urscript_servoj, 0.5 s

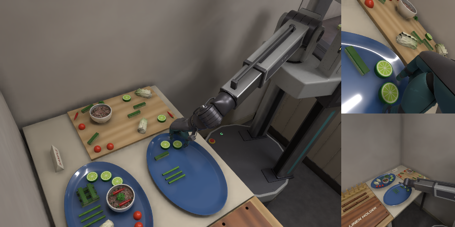R joints -31 75 133 -36 -73 93, 635 232 34, -2 3 -100, 63 -78 -3, 29, tips 15 12 122, 15 78 123, 7 34 79, -8 30 71, -17 31 63. Torso joints 702. Base. Camera 922 887 879, -25 -67 -70, -96 26 9
servoj([-0.5369, 1.3003, 0.133, -0.6370, -1.2676, 1.6160])
rq_move(175)
set_thumb([0.015, 0.012, 0.122])
set_index([0.015, 0.078, 0.123])
set_middle([0.007, 0.034, 0.079])
set_ring([-0.008, 0.030, 0.071])
set_little([-0.017, 0.031, 0.063])
set_torso([0.702])
set_base([0.000, 0.000, 0.0000])

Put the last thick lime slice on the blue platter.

servoj([-0.4222, 1.3589, 0.132, -0.6185, -1.4089, 1.7096])
set_thumb([0.015, 0.014, 0.122])
set_index([0.015, 0.081, 0.123])
set_middle([0.006, 0.035, 0.087])
set_ring([-0.009, 0.031, 0.078])
set_little([-0.018, 0.032, 0.071])
